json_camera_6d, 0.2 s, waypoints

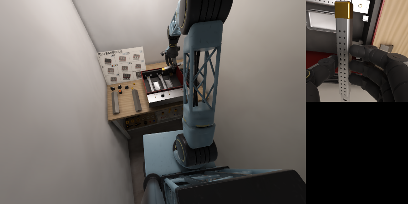R 169 -352 945, 9 47 88, -34 -81 47, 17, tips 0 -46 177, 30 -5 165, 0 -5 164, -30 -5 163. Base. Camera 794, 0 -54 -84
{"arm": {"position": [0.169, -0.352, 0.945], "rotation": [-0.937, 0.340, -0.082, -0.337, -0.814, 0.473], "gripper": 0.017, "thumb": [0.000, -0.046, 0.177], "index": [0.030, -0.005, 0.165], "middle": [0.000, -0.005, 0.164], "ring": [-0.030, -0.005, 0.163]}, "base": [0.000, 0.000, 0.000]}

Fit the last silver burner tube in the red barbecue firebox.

{"arm": {"position": [0.174, -0.333, 0.932], "rotation": [-0.736, 0.628, -0.252, -0.668, -0.613, 0.423], "gripper": 0.002, "thumb": [0.000, -0.021, 0.172], "index": [0.030, -0.017, 0.156], "middle": [0.000, -0.017, 0.156], "ring": [-0.030, -0.016, 0.155]}, "base": [0.000, 0.000, 0.000]}
